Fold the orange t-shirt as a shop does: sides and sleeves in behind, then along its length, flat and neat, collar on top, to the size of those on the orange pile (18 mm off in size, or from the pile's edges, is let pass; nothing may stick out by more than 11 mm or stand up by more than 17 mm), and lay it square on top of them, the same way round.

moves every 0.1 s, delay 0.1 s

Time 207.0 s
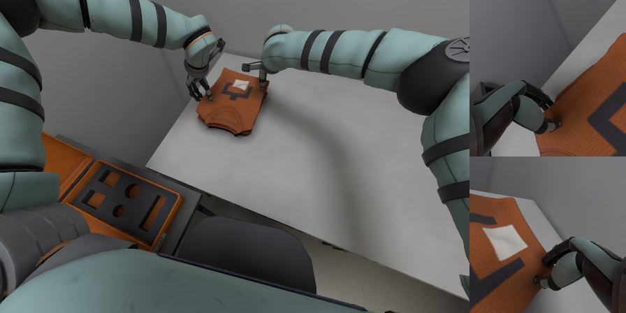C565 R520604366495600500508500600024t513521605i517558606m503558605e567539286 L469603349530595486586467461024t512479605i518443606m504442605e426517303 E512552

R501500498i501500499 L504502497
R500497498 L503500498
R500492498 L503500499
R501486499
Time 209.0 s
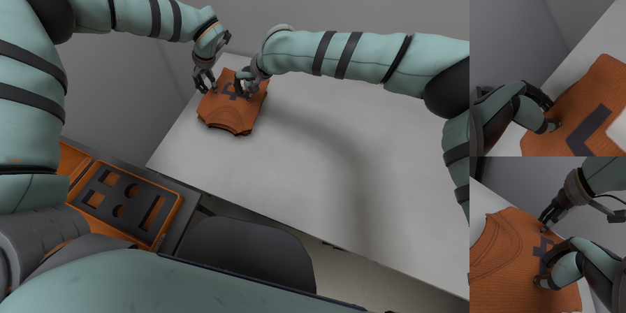C565 R503599346500600500432500574024t513521605i518558605m503558605e576540284 L473603358530595486586467461024t512479605i517442606m504442605e433521306 E512552

R501508499 L505501497
R501506499 L504501497
R501504499 Li501501500
R501502499i499500501
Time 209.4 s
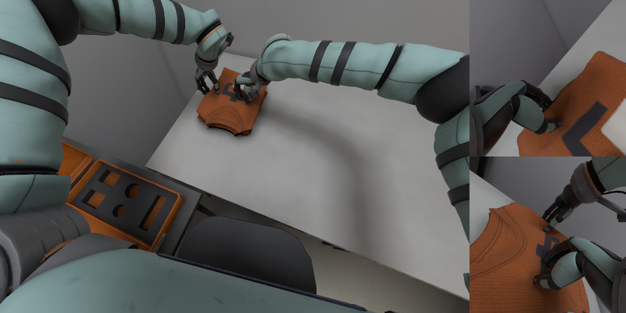C565 R503602346500600500432500573024t513521605i518558605m503558605e576543284 L475604358530595487586468461024t512479605i517442605m504442605e434522307 E512552

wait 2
Rt500500499
Lm500500501
hold
R501498499
R501489499i501500499 L501498499
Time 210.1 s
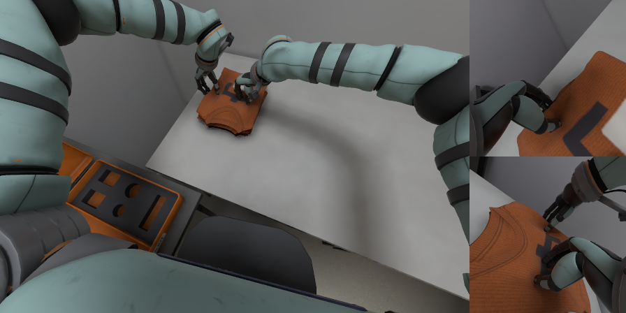C565 R503603346500600500432500573024t513521604i517557606m503558605e576543285 L475604358529595487586468461024t512479605i518443605m504443605e434522307 E512552

R500478499500501500500t500500501 L500496500
R501471499500505501500 L497491501
R501470498499509502500e500479498 L495486502i499500500
R502472498499512502500 L496483503
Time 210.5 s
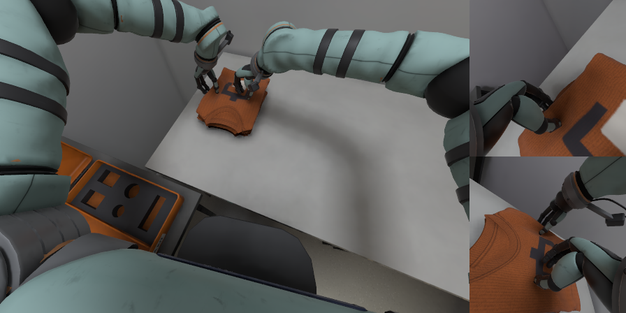C565 R503595346499600500435500576024t513521604i518557605m503558605e577538284 L474602358530595486586467461024t512479605i518443605m504442606e433521306 E512552

R505475498499514502500 L498482504
R507479499499516503500 L500482505m500500499
R509481499499516503500 L501482505501501501500
R511483499499516503500 L502481504501503502500
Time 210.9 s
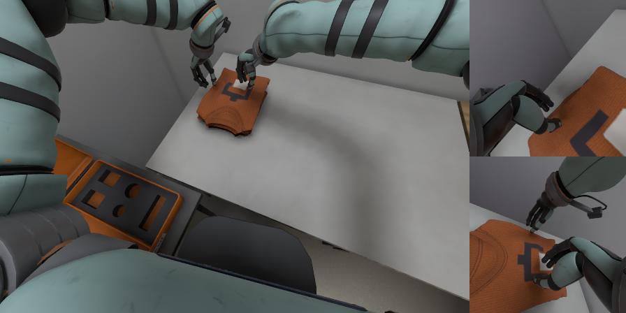C565 R505585346495600499452499588024t513521605i518557605m503558605e578529282 L473595361530594486586467461024t512479605i517443605m504443606e433518305 E512552

R512485498499516503500 L503481502502505503500
R515487498499516503500 L503481501502506503500
R516489498499515503500 L503481500502506503500
R514492498499514503500 L503483500502505503500
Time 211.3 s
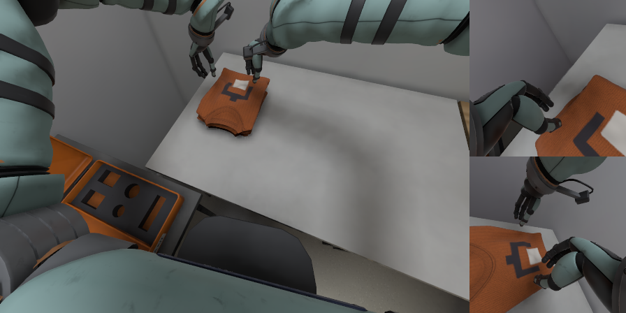C565 R510579346490600499475499597024t513521605i518557605m503558605e580522280 L474587362525596487584471455024t512479605i517443605m504443605e435514304 E512552

R513496498499512502500 L504485499501504502500
R510497498499508501500 L503488499501503502500
R507498499499505501500 L502491499
R504499499499503500500 L501495499500501501500
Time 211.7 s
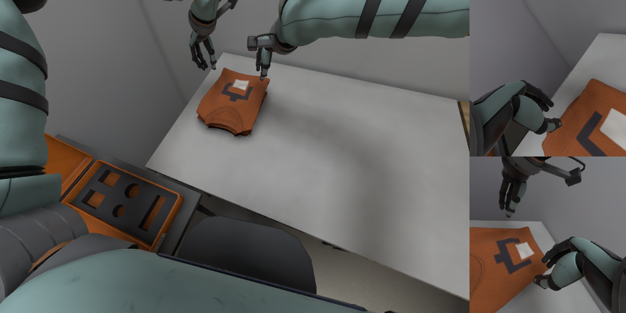C565 R515577346487599500493499600024t513521605i518557605m503558605e582519278 L475582363521597487582475449024t512479605i517443605m504442605e436511303 E512552

hold
hold
hold
R500498498 L500498498
hold
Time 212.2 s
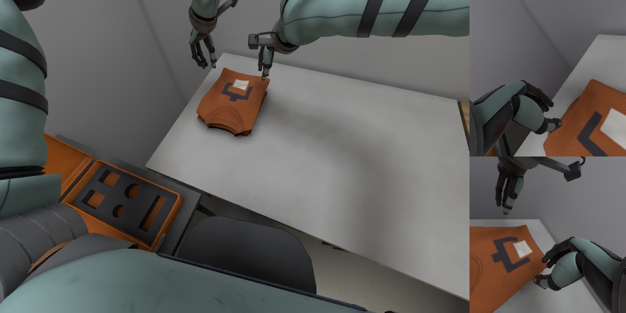C565 R516577345487599499495500600024t513521605i518557605m503558605e583519278 L475581363520597487582476448024t512479605i517443605m504442605e437510302 E512552

L500498498
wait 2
R505499499501499500500 L503502498501500501500
R510500499502498499500 L506505497502501502500
R517501499503496498500 L510509496503502504500
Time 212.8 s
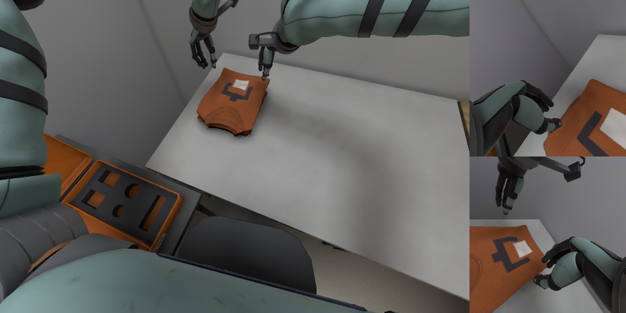C565 R517577346487599500495500600024t513521605i518557605m503558605e584519277 L476581363520597487582477448024t512479605i517443605m504442605e438510303 E512552

R522502499504494498500e515504495 L513512495504502505500
R524504499504493497500 L515514495504502505500
R525505499504493497500 L515514496504502505500
R524506498505493497500 L514514496504502505500
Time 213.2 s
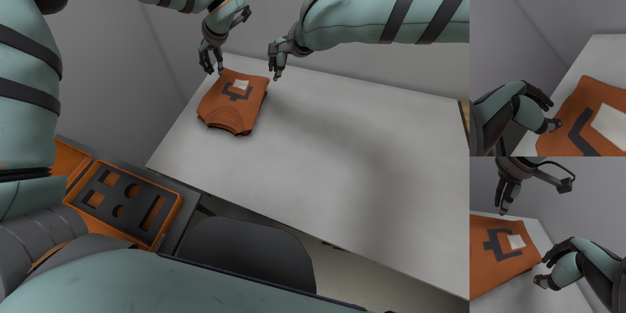C565 R526578346490599504486495599024t513521605i518557605m503558605e590520274 L481587361513599492582485445024t512479605i517443605m504442605e443512304 E512552

R523506498505493497500 L513514495504502505500
R523507499504493497500 L513514495504502506500
R522508498504493497500 L513514496503502505500
R522510498505493498500 L508514497502501503500
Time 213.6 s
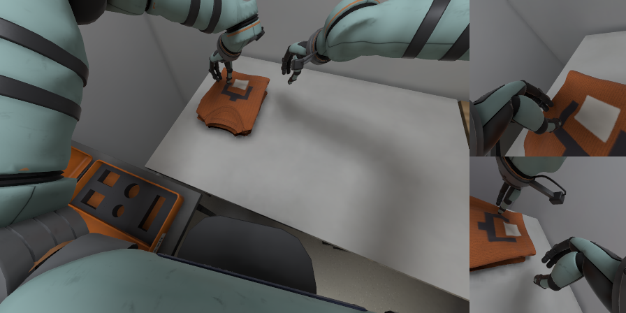C565 R536582346494599510475489596024t513521605i518557605m503558605e599524270 L487594360504600497581495441024t512479605i517443605m504442605e451515304 E512552

R521510498504494499500 L502513498
R519511498504494500500 L499510499
R519513498505493501500 L499508499
R518514498504494502500 L499505499
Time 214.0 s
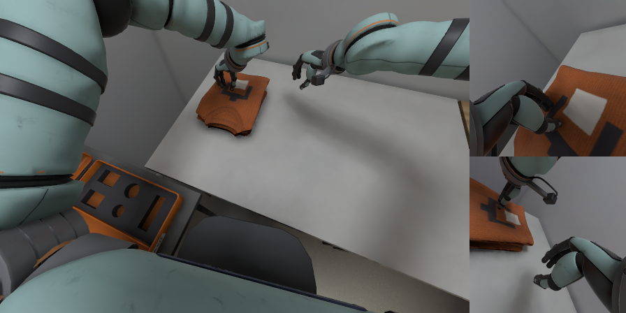C565 R546587346494598516465483592024t513521605i518557605m503558605e607529265 L489600360501600499580499441024t512479605i517443605m504442605e455519305 E512552

R517514498503495502500 L499503499
R514513498503495501500
R510511498503496501500
R507508498502497501500 L499495498
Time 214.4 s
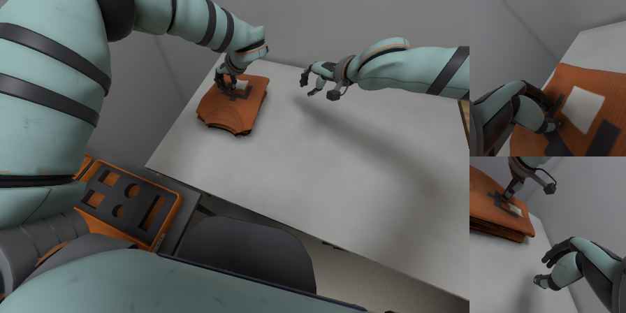C565 R554594346490597521458477588024t513521605i518557605m503558605e612534261 L489602360501600499580499441024t512479605i517443605m504443605e455521306 E512552

R505505498502498501500 L499491498
L499487499
L499484500500501500500
L499485507500507500500
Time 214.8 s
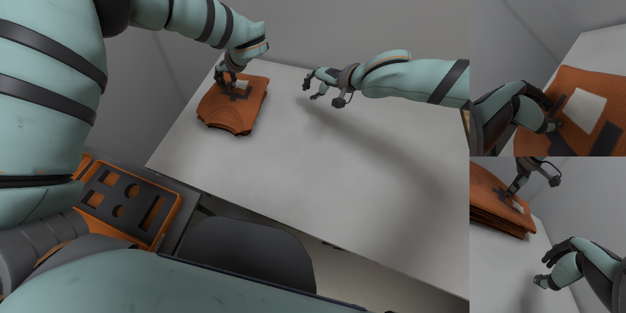C565 R556597345488596523456474586024t513521605i518557605m503558605e614536259 L489599360501600499580499441024t512479605i517443605m504443605e455518305 E512552

L498489513500512500500
L498491516500515500500
R499499499 L499494517500516500500
L499496517501515499500
